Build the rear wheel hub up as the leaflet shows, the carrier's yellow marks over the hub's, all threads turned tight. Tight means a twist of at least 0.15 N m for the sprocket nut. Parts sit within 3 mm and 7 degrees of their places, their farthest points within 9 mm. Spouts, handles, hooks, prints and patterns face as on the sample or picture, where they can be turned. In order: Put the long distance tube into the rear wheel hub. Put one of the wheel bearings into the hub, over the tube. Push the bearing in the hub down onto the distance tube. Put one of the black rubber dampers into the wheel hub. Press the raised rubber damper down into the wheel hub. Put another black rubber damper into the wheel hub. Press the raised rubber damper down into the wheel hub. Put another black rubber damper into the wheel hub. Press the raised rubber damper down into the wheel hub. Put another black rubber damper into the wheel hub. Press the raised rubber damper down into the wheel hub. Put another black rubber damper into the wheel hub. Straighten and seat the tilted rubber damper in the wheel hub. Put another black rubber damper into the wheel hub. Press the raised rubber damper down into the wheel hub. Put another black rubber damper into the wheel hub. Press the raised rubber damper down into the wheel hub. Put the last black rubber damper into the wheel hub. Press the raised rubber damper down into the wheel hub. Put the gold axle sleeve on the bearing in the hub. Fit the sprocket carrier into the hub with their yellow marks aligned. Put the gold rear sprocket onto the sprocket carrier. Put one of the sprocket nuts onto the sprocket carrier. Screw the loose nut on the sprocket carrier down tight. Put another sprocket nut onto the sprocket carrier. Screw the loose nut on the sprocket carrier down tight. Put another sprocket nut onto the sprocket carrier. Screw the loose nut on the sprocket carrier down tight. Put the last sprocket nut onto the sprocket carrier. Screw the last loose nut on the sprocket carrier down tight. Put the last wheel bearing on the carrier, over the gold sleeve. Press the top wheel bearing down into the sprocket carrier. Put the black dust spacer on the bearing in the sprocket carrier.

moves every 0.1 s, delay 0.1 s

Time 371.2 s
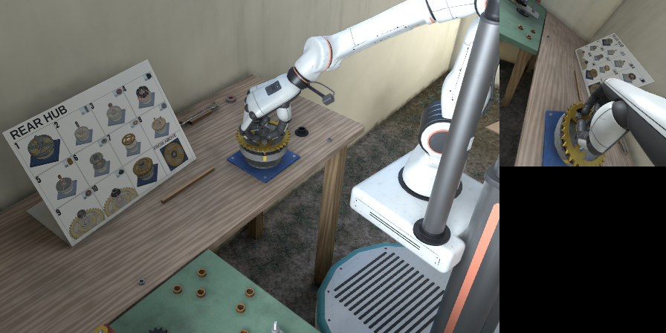C540 R505719537490599511404493474002t525550654i525585656m509562606r486557594l470555585e629609515

R506501478
R513502486
R512501503t503504499
R505498519t501501500
R496496523
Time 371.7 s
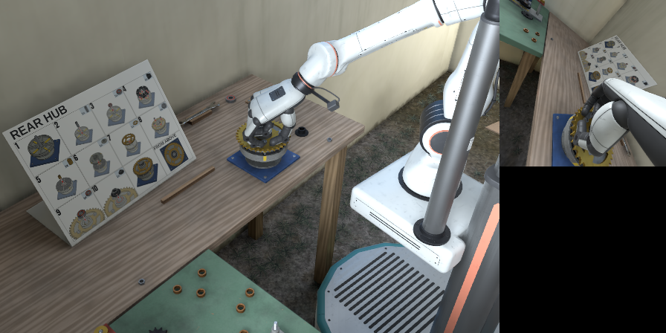C540 R508719534490599511404493474004t525549654i525587657m509562606r486557594l470555585e633609514

R488496514
R488498497
R495500482
R506502478
R515503485t505504499
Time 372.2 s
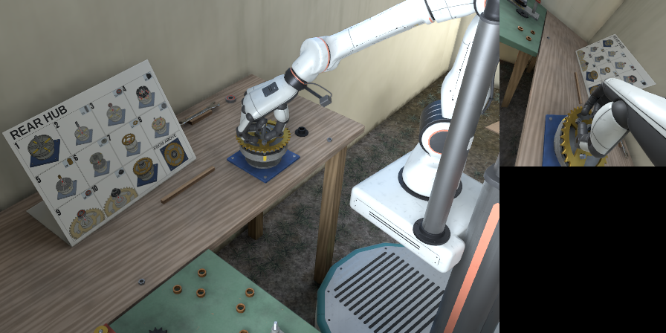C540 R505719532491599511404494474006t522546655i525584656m509562606r486557594l470555585e630609515

R514501502t503505499
R506498518t501501500
R496496523
R488497514t499499500
R487499497
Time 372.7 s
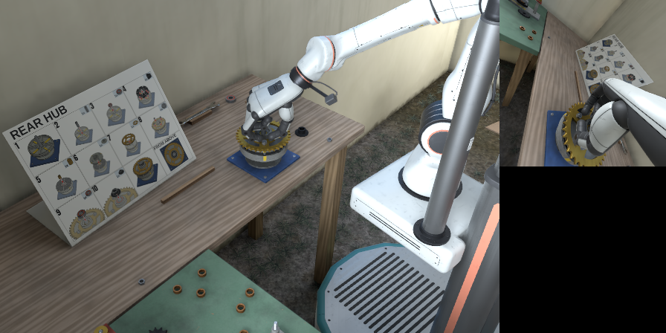C540 R505718537490599511404493474003t525549655i525585656m509562606r486557594l470555585e630609515

R494500482
R506502478
R515503486t505504499
R515501503t504505499
R507498519t501501500
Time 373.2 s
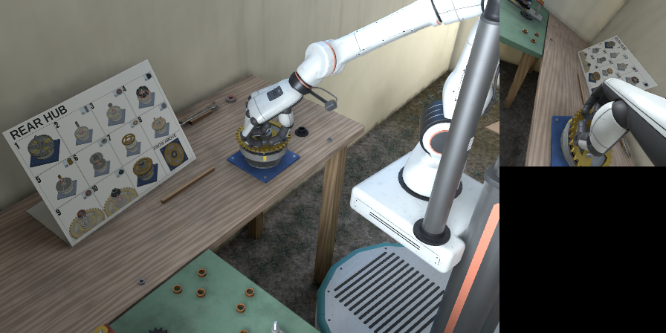C540 R508719532490599511404493474003t525549655i525585657m509562606r486557594l470555585e634609514

R496496523i500499500
R487497513i500496499
R486499497
R495501482i500499500
R506502478
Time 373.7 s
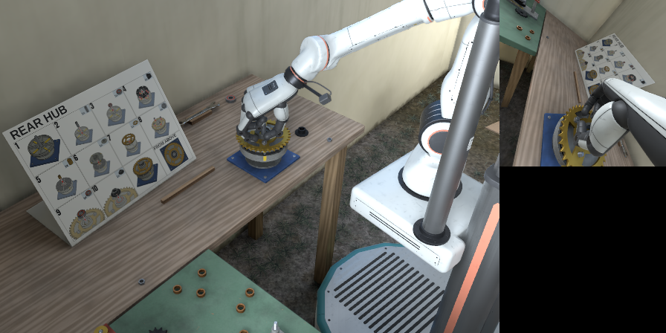C540 R503718535490599511404494474006t521546656i525584657m509562606r486557594l470555585e629608516

R515503486
R515501502t503505498
R507498519t501502499
R496496523t500501500
R487497514t499499500
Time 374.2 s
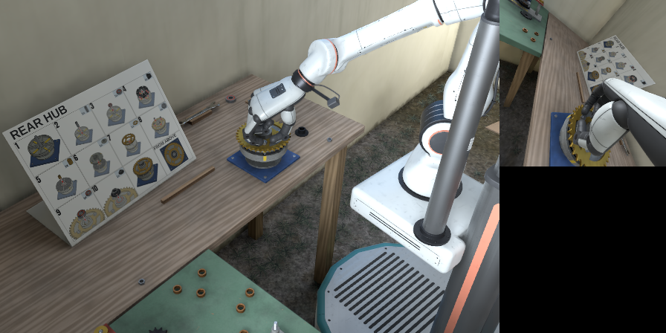C540 R507718537490599511404493474002t525550654i525585657m509562606r486557594l470555585e632609514

R487500497
R495501482
R506502478t501501500
R515502486t505504499
R515501503t504505499
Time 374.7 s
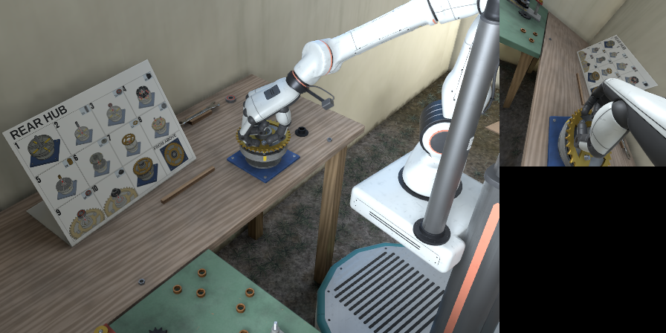C540 R506719531490599511404493474003t524548655i525584657m509562606r486557594l470555585e632609515

R507498519t501501500
R495496523
R487497514
R487500496i500499499
R495502482
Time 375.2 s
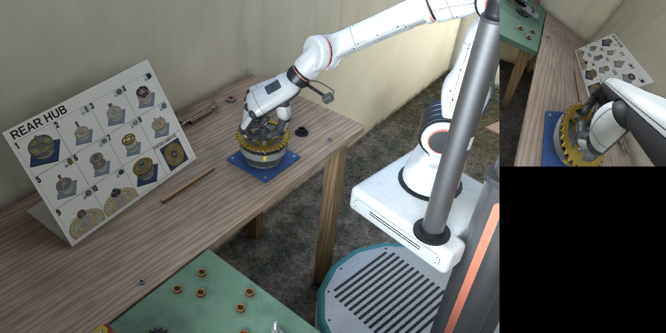C540 R504718537490599511404493474004t524548655i525584657m509562606r486557594l470555585e628608516

R506502478
R515502486
R515501502t503505498
R507498519t500501499
R495496523i500499500
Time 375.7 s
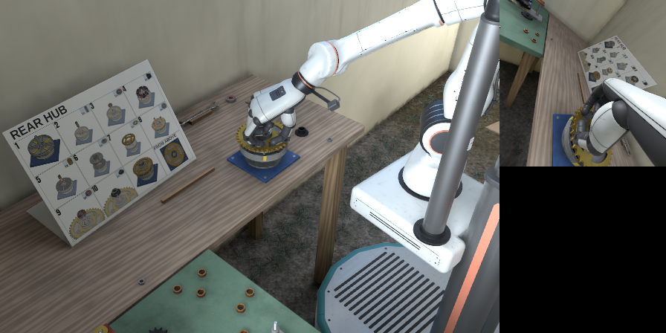C540 R508719534490599511404493474004t525550654i525587658m509562606r486557594l470555585e633609514

R487497515
R487500497
R495501482
R506502477t501501500
R515502486
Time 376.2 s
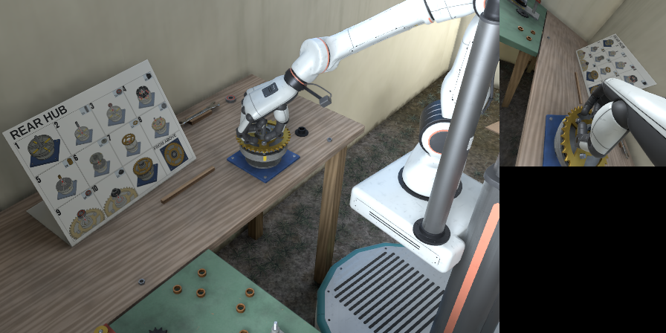C540 R505719532491599511404494474006t522546655i525584657m509562606r486557594l470555585e630609516

R515501503t504505499
R507498519t501501500
R496496523
R487497514
R486500497
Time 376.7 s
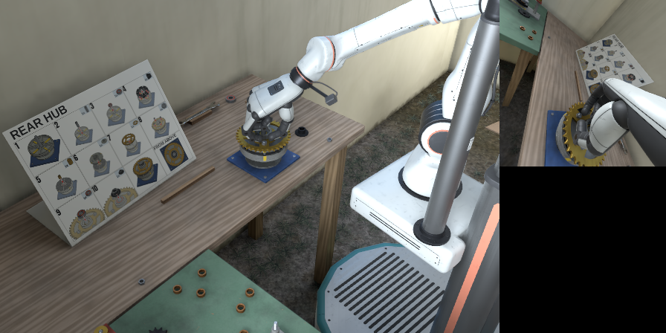C540 R505718537490599511404493474003t525550655i525584657m509562606r486557594l470555585e629609515

R495502482
R506502478
R515502486
R515501503t503505498
R507498518
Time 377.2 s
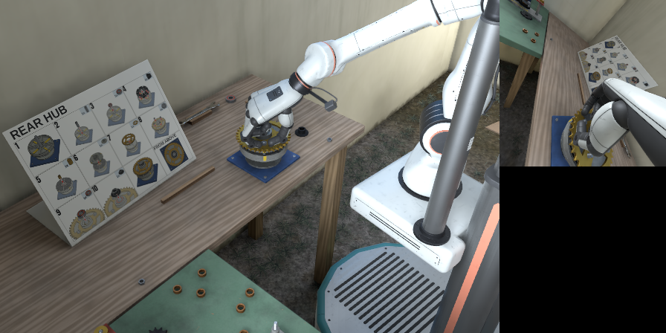C540 R507719531490599511404493474003t524549655i525584657m509562606r486557594l470555585e632609515

R496496522t500501500
R488498514t499500500
R487500497
R495501482
R506502478
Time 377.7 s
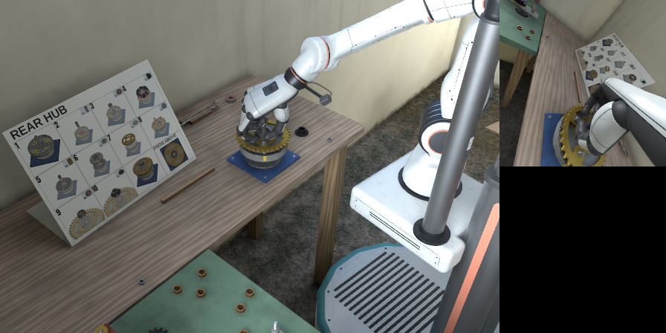C540 R503719536490599511404494474004t522548655i525584657m509562606r486557594l470555585e628608516

R515503486t505503499
R514501503t505505499
R506498519t501501500
R499496523
R499498517
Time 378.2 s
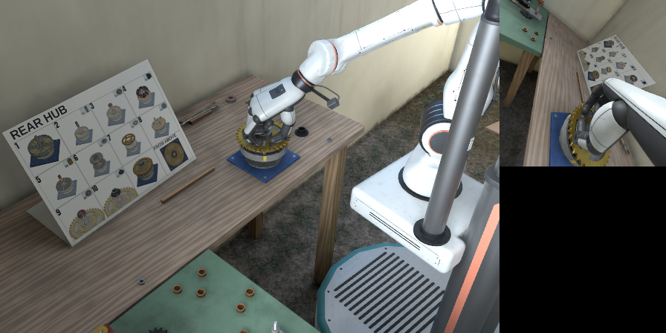C540 R507719537490599511404493474003t525550655i525586657m509562606r486557594l470555585e632609514

Ri500497499
Ri500499500
hold
R497499499
R490499497
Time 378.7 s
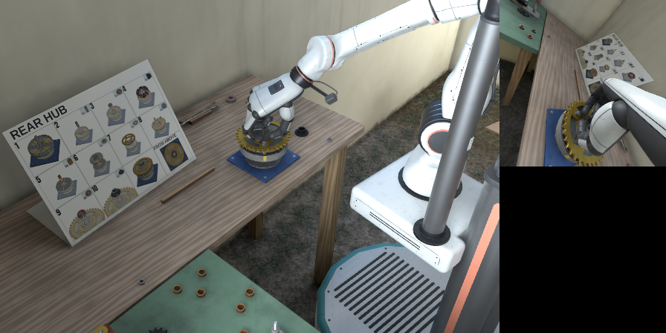C540 R507719538490599511404493474002t525550655i525584657m509562606r486557594l470555585e631609515

R487499492
R495501482
R506502478500500500500
R515503486
R514501503t503505498
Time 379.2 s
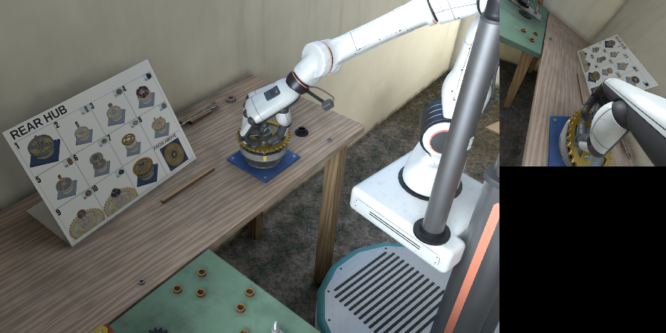C540 R506720531491599512404494474003t524549655i525584657m509562606r486557594l470555585e632609515

R507498519t501501500
R496496523
R487497514t500499500
R487500497
R495501482
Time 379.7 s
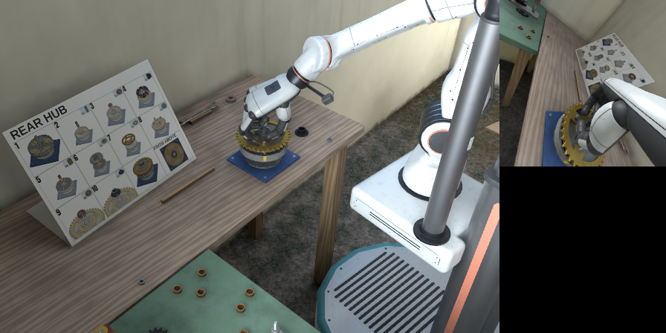C540 R504719537491599511404494474004t524548655i525584657m509562606r486557594l470555585e628608516

R506502478
R515503486t504504499
R515501503t503505499
R507498519t501502500
R496496523
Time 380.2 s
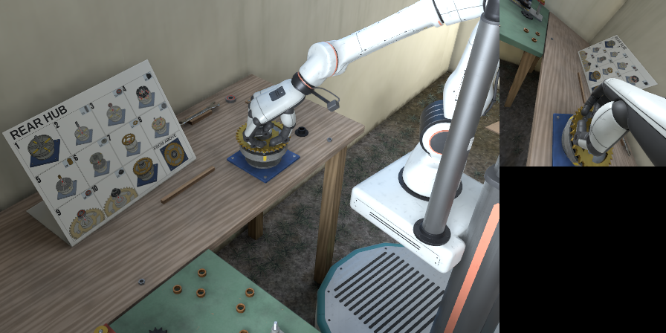C540 R508719533490599511404493474003t525550654i526587658m509562606r486557594l470555585e633609514

R486497516t499499500i500497498
R487500497
R495502482
R506502478
R515502487t504504499i500500501
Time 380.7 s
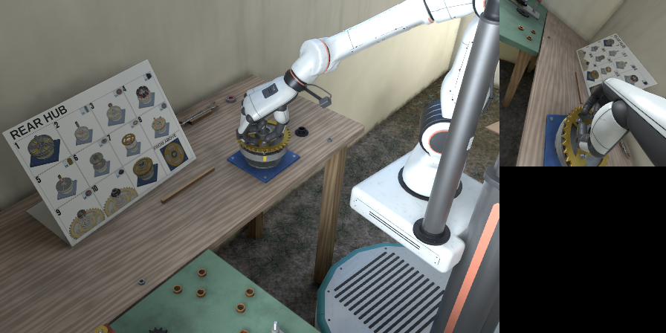C540 R505719532491599511404494474006t522546655i526584656m509562606r486557594l470555585e630609516

R515501503t504505499
R506498519t501502499
R495497523
R487498514t499499500i500496498
R487500496
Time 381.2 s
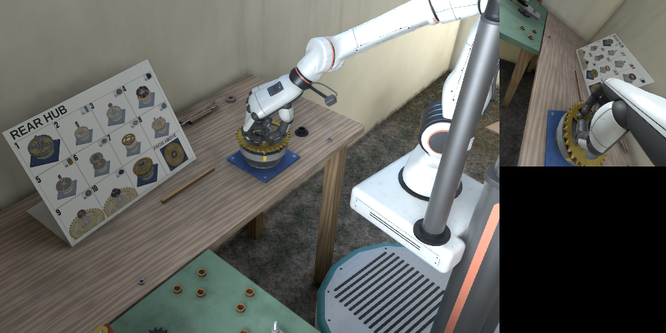C540 R506719537490599511404493474002t525550654i526585657m509562606r486557594l470555585e631609515

R495501482i500499500
R506502478
R514502487t505505499
R515501503
R507498518
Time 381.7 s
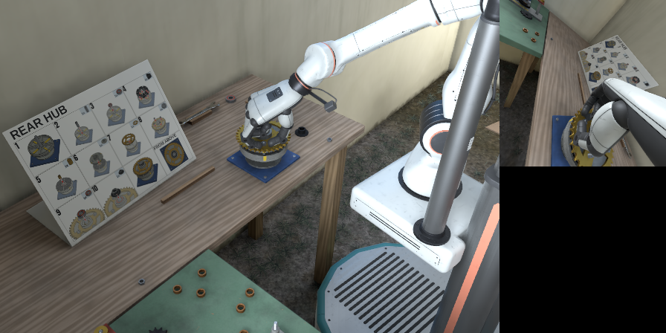C540 R508720532490599511404493474002t525550655i526585657m509562606r486557594l470555585e633609515

R496497522t499500500
R487498516t499499500i500497498
R487500498
R495501482
R506502478
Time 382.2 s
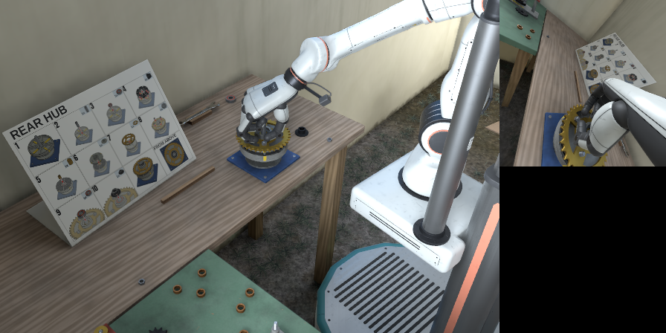C540 R504719534491599511404494474007t521545656i526584656m509562606r486557594l470555585e628608516

R514502487t504504498
R515501503t504505498
R507498519
R498496523t501501500i500498500
R494498516t500503499i501493497m500500497r500500498l500500498
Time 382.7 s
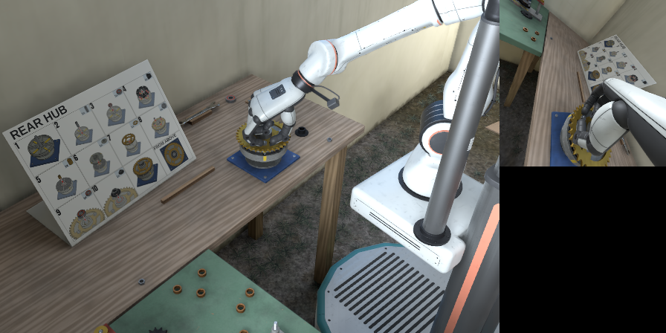C540 R507719537490599511404493474002t526550654i525586657m509562606r486557594l470555585e632609514

R495499505t499502499m500500495r500500496l500501497
Rt499498501i500501500m500500501r500500501l500500501
Rr500500502
hold
hold
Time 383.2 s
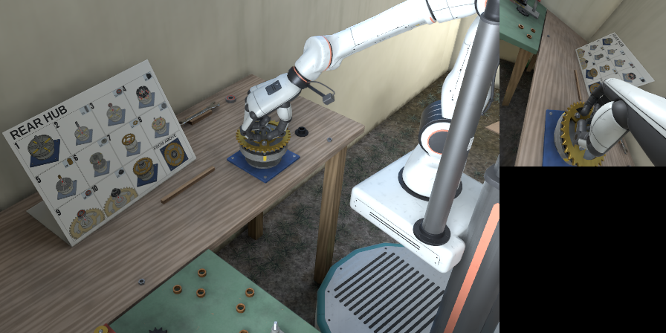C540 R506719538491599511404494474002t525549654i526584656m509562605r486557594l469555585e630609515

R501500498500493500500
R501500496500486499500
R501500496500483499500
R501500496500483500500
R501500496500483500500
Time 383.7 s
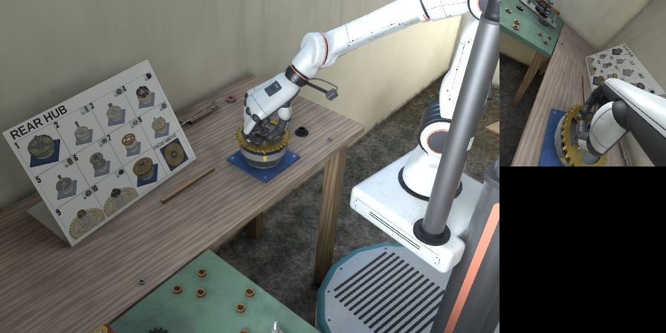C540 R506719536488599509412494452003t524549655i526584656m509562606r486557594l469555585e625608516

R501500496500483499500
R501500496499483499500
R501500496499485499500
R501500498500490500500
hold
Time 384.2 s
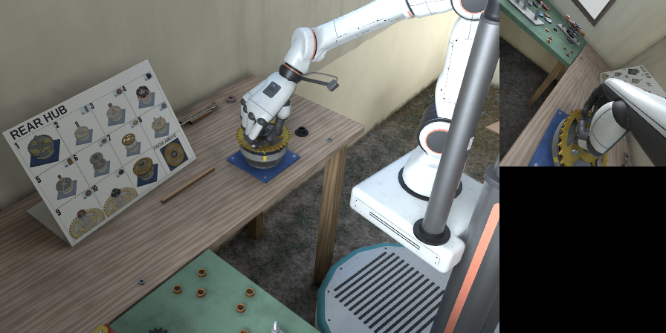C540 R506719533486599506429495430003t524549655i526584656m509562606r486557594l469555585e618608519

hold
Rt500504500i500498501
Rt500506500i500496501
Ri500495500
Rt500499500i500494500
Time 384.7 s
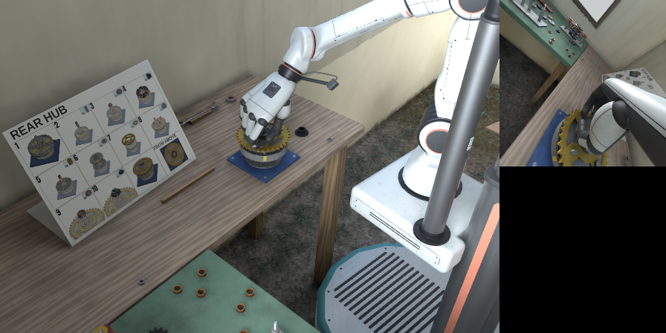C540 R506719534487599506429495430000t525552655i526581657m509562606r486557594l469555585e618608519

Rt500500499i500499499l501500500
Rt501508496i502492495m500500498r500500498l501500498
Rt502517491i503485490m500499495r500500496l501500496
Rt503523487i504479486r500500496
Rm500500495r500500496l501501496
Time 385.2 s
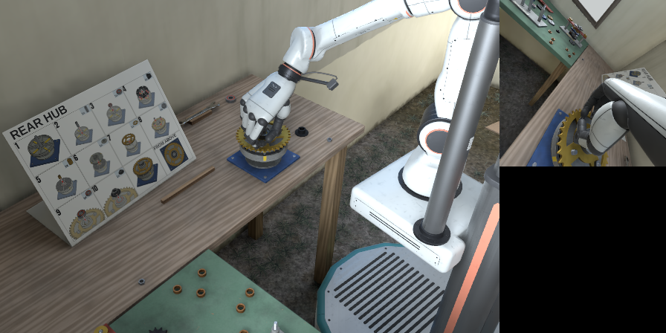C540 R506719533487599506429495430000t525552655i526580657m509561601r486557590l470555582e618608519

Rt503524487i505478486m500500495r500500496l501501496
Rm500500496r500501496
Rm500500496r500501496l500501497
Rm500500496r500501496l500501497
Rm500500496r500501496l500501497
